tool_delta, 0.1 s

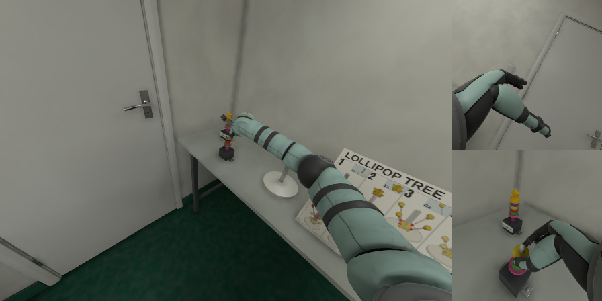R 51 379 663, -47 83 30, 53 -1 85, 15, tips 13 20 104, 13 57 105, 6 38 52. L -506 209 -148, 9 0 100, 91 41 -8, 81, tips 13 10 103, 18 -89 104, 3 -89 105. Base. Head -24 24. Camera 508, 5 58 82, 100 -9 0

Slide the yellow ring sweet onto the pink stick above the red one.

R496500507500500500486t501512497i501488497m500500500 L500500500 B500500500
